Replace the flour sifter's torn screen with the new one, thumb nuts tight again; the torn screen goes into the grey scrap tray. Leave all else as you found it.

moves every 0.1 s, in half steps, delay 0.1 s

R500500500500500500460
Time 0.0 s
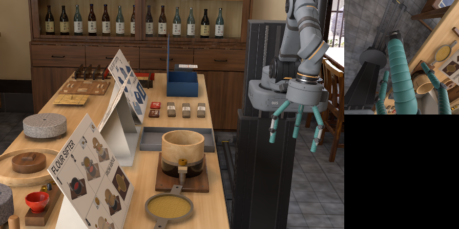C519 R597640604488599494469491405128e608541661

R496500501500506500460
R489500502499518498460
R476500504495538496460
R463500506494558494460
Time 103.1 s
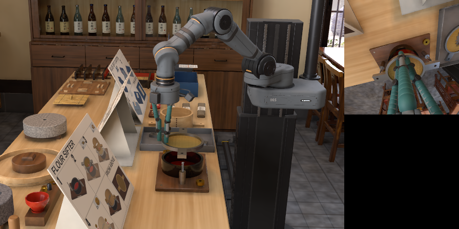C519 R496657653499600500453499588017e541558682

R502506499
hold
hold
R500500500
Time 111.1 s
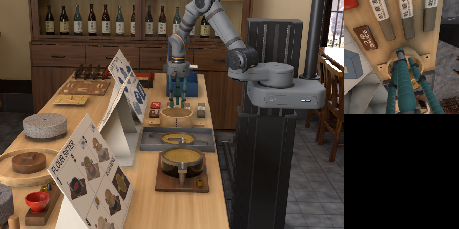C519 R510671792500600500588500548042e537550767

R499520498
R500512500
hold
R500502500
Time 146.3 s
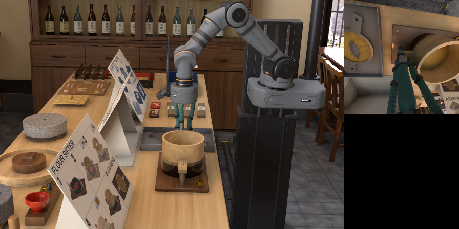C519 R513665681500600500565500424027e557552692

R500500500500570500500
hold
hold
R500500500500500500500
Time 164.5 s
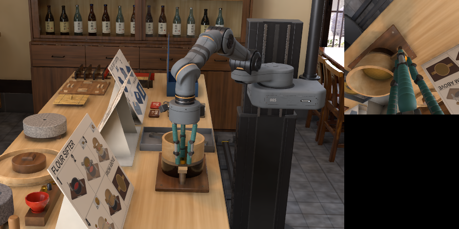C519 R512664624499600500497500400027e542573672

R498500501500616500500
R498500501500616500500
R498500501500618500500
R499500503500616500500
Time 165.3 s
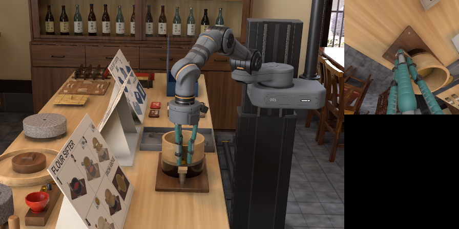C519 R512664624499600500402499521027e542572672

R501500502499618498500
R501500502499616498500
R501500502500618500500
R503500501500618500500
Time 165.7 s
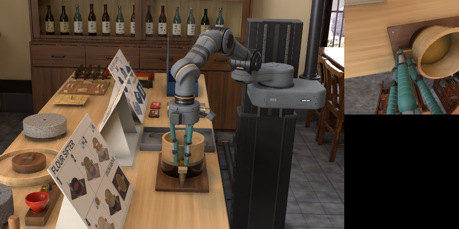C519 R511664624499600500455500589027e542573672

R502500499500616500500
R502500499500618500500e501502502
R502500499498618501500
R502500499500618500500
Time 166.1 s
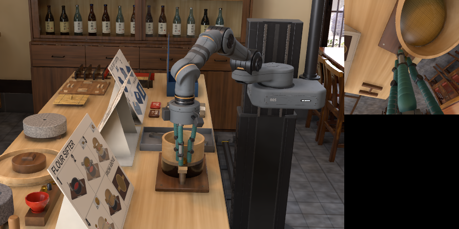C519 R512664624499600500541500591027e542573671

R502500499500618500500
R502500499500616500500
R500500500500618500500e499502503
R499500498500618500500
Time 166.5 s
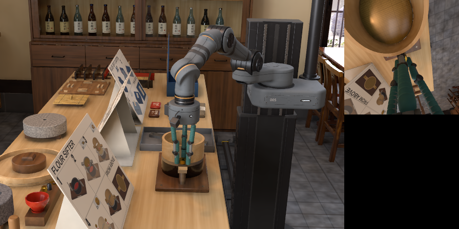C519 R512664625500600500596500526027e542572671

R499500498500610500500
R499500498500576500500
R499500498500542500500
R499500498500524500500
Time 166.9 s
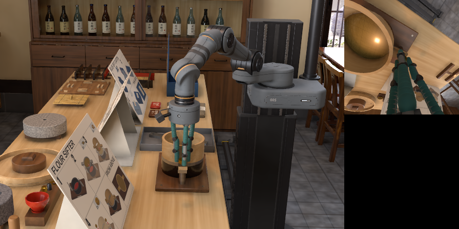C519 R512664624500600500592500460027e542572671

R499500498500520500500
R499500498500520500500
R499500498500520500500
R499500498500520500500
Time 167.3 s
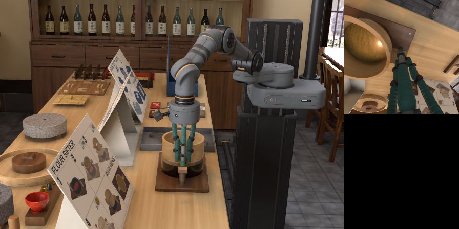C519 R512664624500600500584500445027e542572671

R499500498500520500500
R499500498500522500500
R496500498500522500500e503492493
R497500499500518500500e512478482
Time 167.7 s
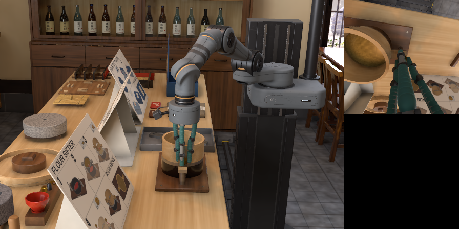C519 R512664624500600500574500432027e542571671

R497500499500512500500
R499500498501504502500
hold
hold
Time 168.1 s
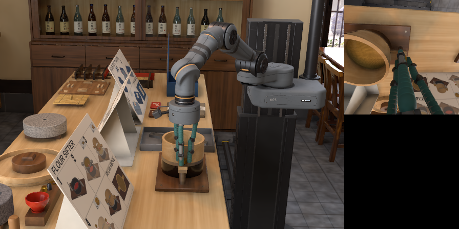C519 R512664624500600500568500427027e544568669

R499500498503450501510
R499500498506400498508
R499500498508380497500
R500502500505380497500
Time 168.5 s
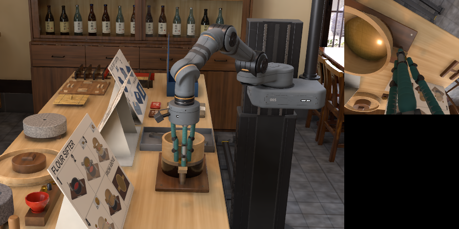C519 R512664624500600503594501466035e544570667

R500500500502380496500
R499500503501382494500
R500500500501382494500
R500502500501382494500
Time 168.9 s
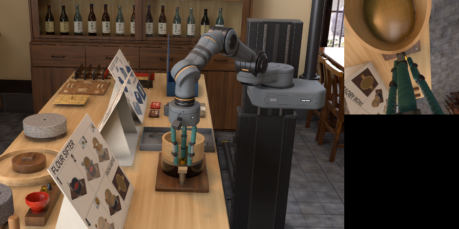C519 R512664624500600505585497552035e544572666

R497502502500380493500
R498500501500382493500
R502498499498382494500e495506506
R502500499498380494500
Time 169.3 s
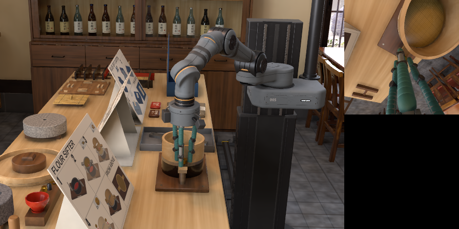C519 R512664624500600505512495599035e544573666

R498500501500382493500
R500500500501382494500
R502500499501382494500
R500500500501382494500
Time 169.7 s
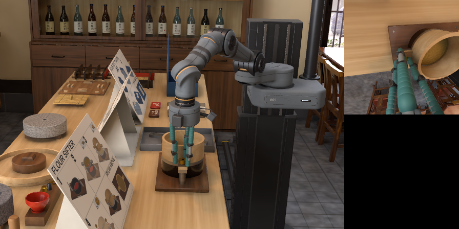C519 R512664624499600505430496571035e543573667

R498500501500380493500
R500502500500380493500
R500500500501382494500
R502500499501382494500e498508501
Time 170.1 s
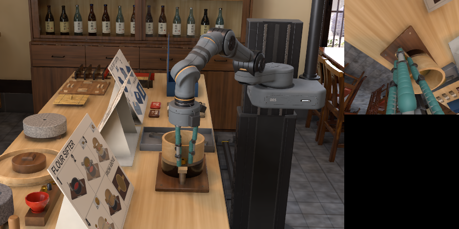C519 R512664624500600505401500489035e543573668

R502500499501384494500
R498500501500384493500
R500500500497380495500
R501500502493398497487
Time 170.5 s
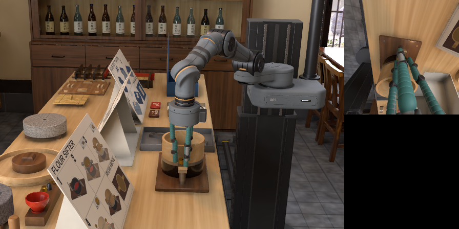C519 R512664624500600505445504416035e543574668

R501500502493478500500
R498500501494568499500
R500500500497612499500e497500509
R502500499500618500500
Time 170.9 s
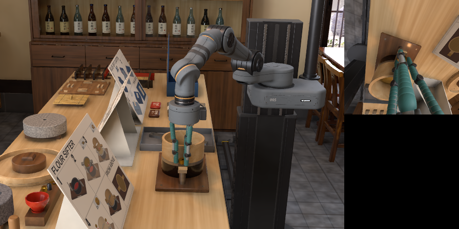C519 R512664624500600500442500419028e543571671

R502500499500618500500
R502500499500618500492
R502500499500616500500
R500500500500620500500
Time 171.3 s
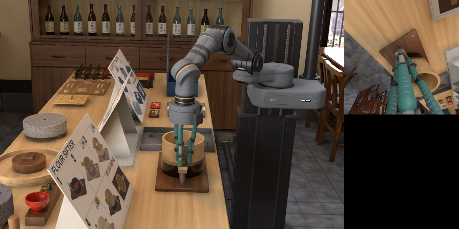C519 R512664624499600500400499494027e543571671

R500500500500618500500
R500500500498618501500
R500500500498616501500e498500501
R499500498500618500500
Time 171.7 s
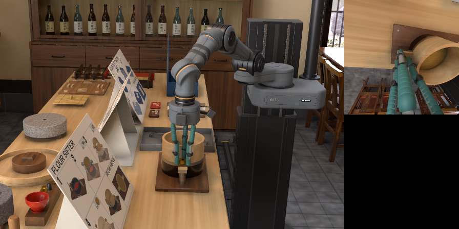C519 R512664624499600500432499573027e543570670

R499500498500616500500
R500500500500618500500
R500500500500618500500
R500500500500620500500
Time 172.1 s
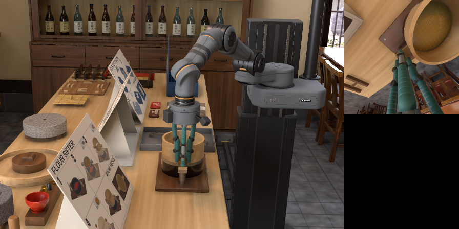C519 R512664624500600500513500599027e543570670

R500500500500618500500
R500500500500618500500
R500500500500616500500e501498502
R500500500500616500500
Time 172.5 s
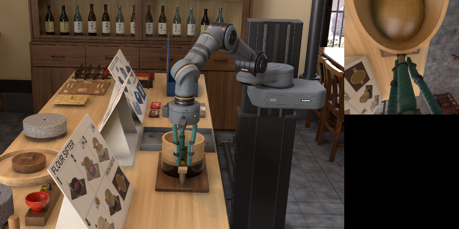C519 R512664624500600500585500552027e544569669

R500500500500618500500
R500500500500618500500
R500500500500618500500
R500500500500610500500
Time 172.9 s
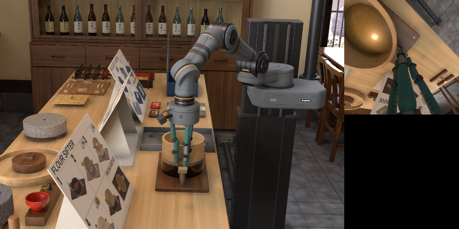C519 R512665624500600500594500467027e544568668

R500500500500570500500
hold
hold
hold
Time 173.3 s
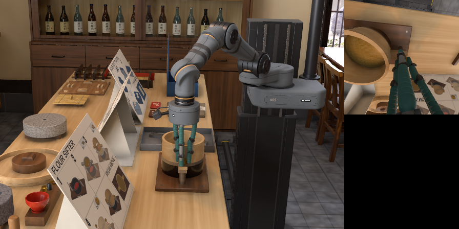C519 R512665624500600500573500431027e545568667

R500500500504450499510
R500500500507400500508
R500500500508382497500e495522496
R502500499505380497500
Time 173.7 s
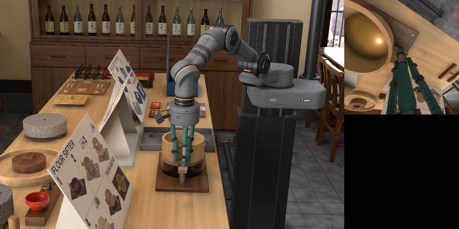C519 R512664624499600503596502473035e545569666

R498500501503382493500
R500500500500380493500
R502500499500382493500
R498500501499382496500
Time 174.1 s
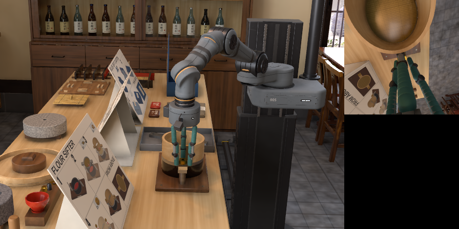C519 R512664624500600505581497558035e544572666

R498500501500382493500
R500500500500382493500
R502500499500382493500
R502500499499382496500
